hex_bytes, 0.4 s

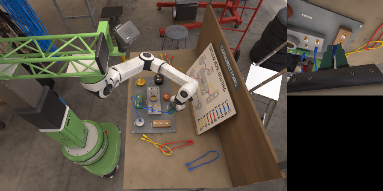R 116 985 510, -35 94 -7, 48 11 -87, 12. Base. Camera 1125, -5 84 55, 100 7 0

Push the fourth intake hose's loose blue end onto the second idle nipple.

64687F9F46CF58C832FFC800800800
